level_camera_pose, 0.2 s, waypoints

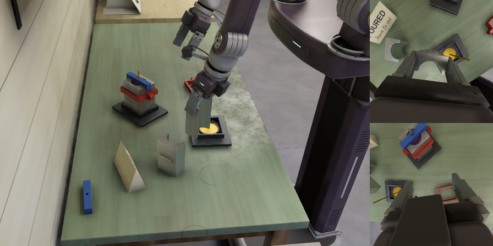R 9 569 1172, -45 88 -13, -27 1 96, 94. L 56 602 904, -29 93 23, 61 0 79, 66. Base. Camera 767, 2 60 80, 100 -3 0
R502642543455588487473501596094 L514651476471593523561500579066 B500500500

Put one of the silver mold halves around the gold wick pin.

L511650483476593527573499568056
